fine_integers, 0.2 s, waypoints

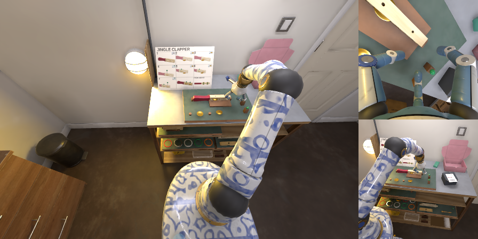R 640 -246 98, 31 -10 -95, 16 -97 16, 59, tips 0 -38 139, 44 25 147, -22 12 133. Base. Camera 13 147 725, 59 -3 -81, -5 -100 0
63976,-24621,9797,29613,2829,4518,5948,0,-3784,13926,4367,2505,14688,-2172,1246,13281,0,0,0

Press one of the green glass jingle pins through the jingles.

63407,-32170,10025,29560,237,3929,4791,0,-3770,13993,2629,1529,13278,-2209,1221,13277,-10,7,0
